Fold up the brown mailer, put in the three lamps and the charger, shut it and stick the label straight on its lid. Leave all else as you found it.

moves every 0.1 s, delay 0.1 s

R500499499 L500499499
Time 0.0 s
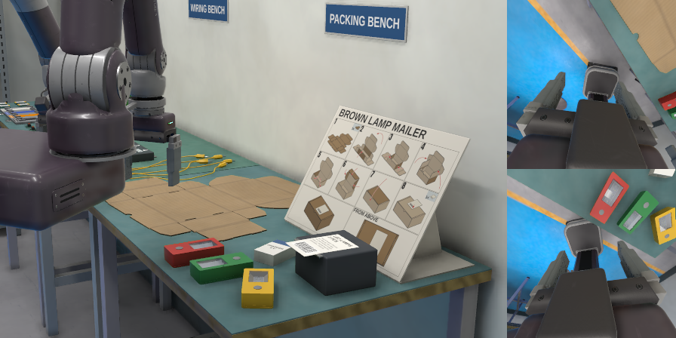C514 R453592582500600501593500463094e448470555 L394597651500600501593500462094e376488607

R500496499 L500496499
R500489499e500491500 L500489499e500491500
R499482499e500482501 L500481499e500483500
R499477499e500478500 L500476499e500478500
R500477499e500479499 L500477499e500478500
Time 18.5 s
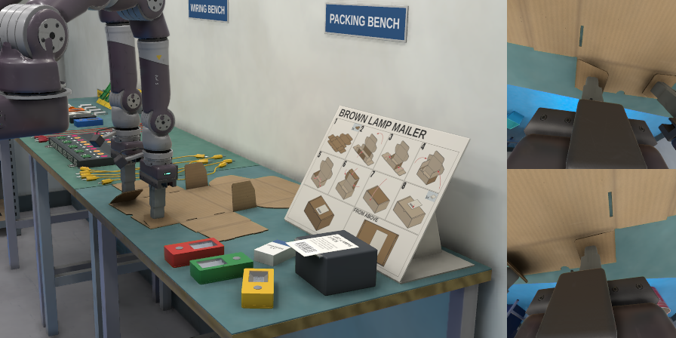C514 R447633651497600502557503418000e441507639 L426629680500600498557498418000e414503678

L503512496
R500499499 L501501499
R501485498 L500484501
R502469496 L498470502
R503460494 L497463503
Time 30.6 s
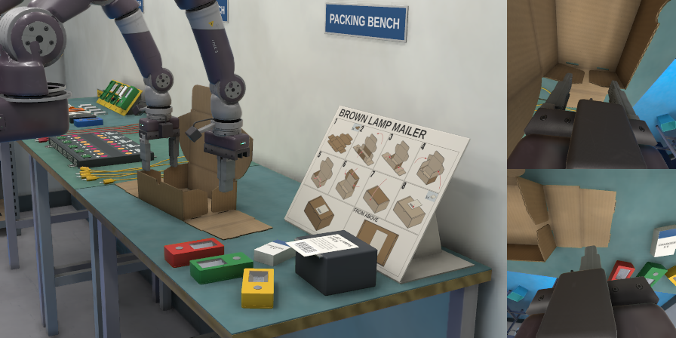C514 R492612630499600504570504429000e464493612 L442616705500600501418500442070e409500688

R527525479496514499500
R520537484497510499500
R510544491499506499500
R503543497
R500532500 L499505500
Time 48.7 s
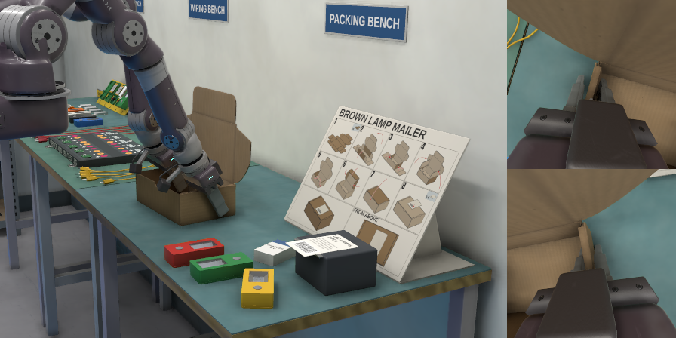C514 R484631658540588527556501417014e435523615 L454629708531585542564514424029e421513679

L498500501495503497479
L500501499493504495500
L501502499493503496500
L501501500496502498500
hold
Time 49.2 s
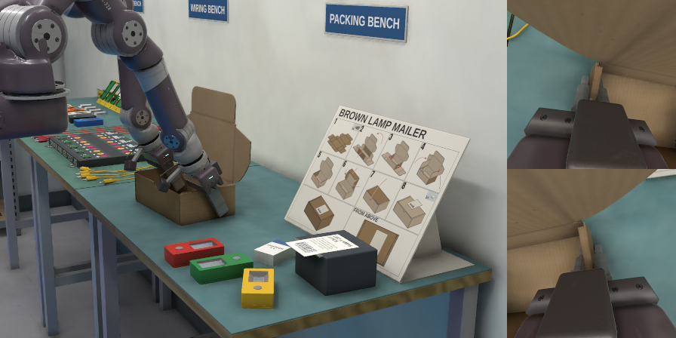C514 R483631659540588528556501417014e435523615 L454629707542586529557499418013e418512686

hold
L498505502500498501497
L498509502
L498513502499498501508
L498515502500499501508
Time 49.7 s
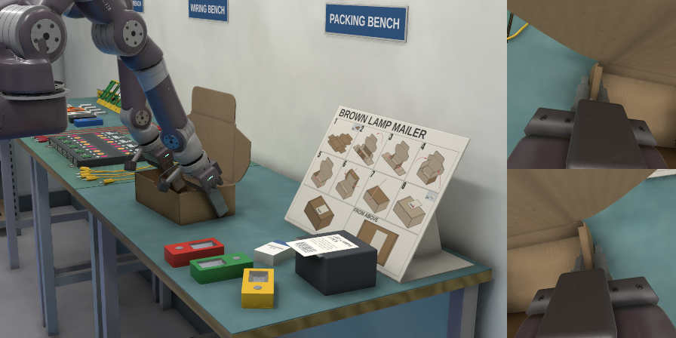C514 R483631658540588528556501417014e435523615 L454630707541586528558499418015e418513686

L498516502500499501508
L498516502
L499515503
hold
L499514503
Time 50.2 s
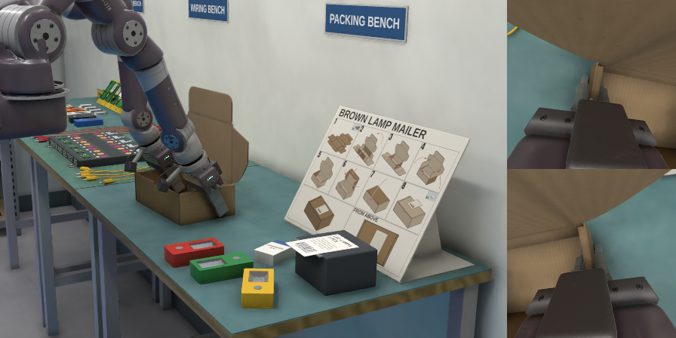C514 R483631658540588527556501417014e435523615 L454631707540587528558500418014e418514686

hold
R501508500501500498514 L499513503501499499514
R506504504501499498500 L499507503
R512500507501498498500 L499501503
R513499508 L500500503
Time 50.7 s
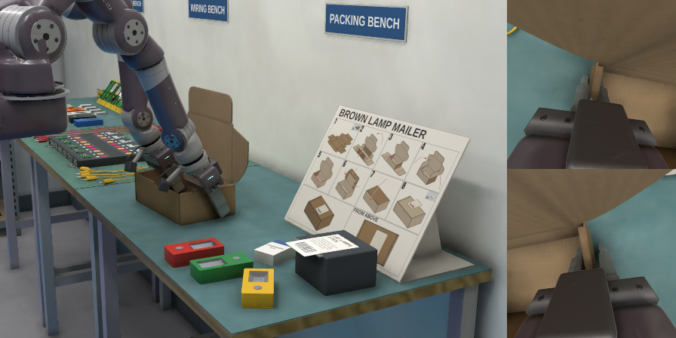C514 R485631659540588527557500418028e437523616 L453631707539588528558500419015e418513686

Re496509494
R501501501 L499500500
R499501500501499499500
hold
R499501499500500500504 L498501499500500500504
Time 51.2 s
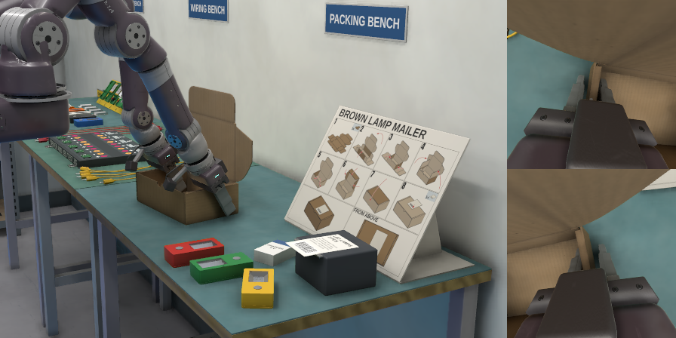C514 R487631661540587529558500418028e436524615 L454630708540587529558500419028e418513686

R498493499497500503500e504491504 L497492498497501503500e499502500
R497483498493500507500 L496482497492502507500
R495476497491501509500 L495476496490501509500
R492476495491501510500 L492478496491501509500
R492477495492500510500 L493478495491501509500
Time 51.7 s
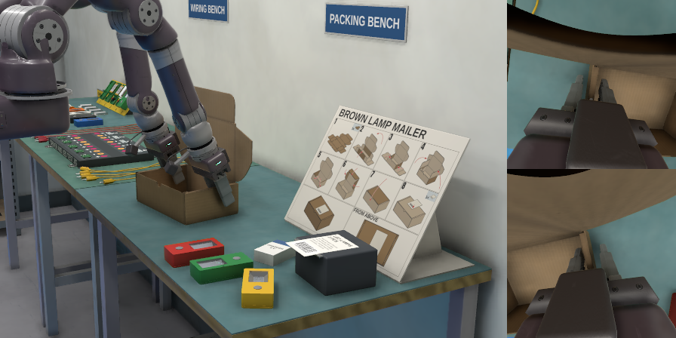C514 R485623660530594518557498418032e444508624 L452622706530594517557497418032e415503687

R493479494492500509500 L493480496492500509500
R493482494493500509500 L493482496494500509500
R492483493494500509500 L493482495494500509500
R490485488495500508500 L492479498494500508500
R489490470496502507500 L487469509494501502500
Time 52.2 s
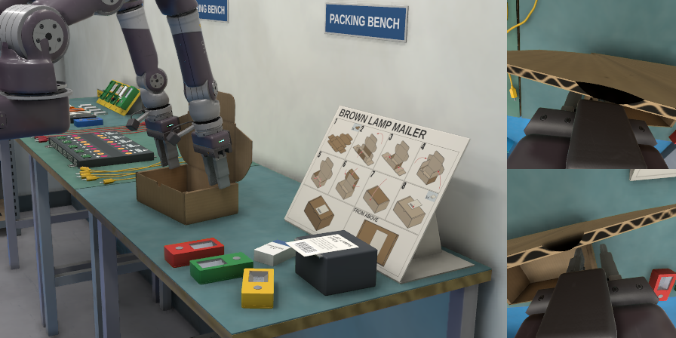C514 R482613656515599507557497418032e453493631 L449612705516599506558496418032e412493688

R490495452498503505500e505493491 L481459519493501497482e474467519
R491497443499503503500e514488474 L478454523492501494500e467466521
R491497442499503503512e514491470 L478454524493502493486e466468519
R491498442498504503500e508496482 L479454525493502493500e464471515
R491498442497504503521 L480457524493501494500
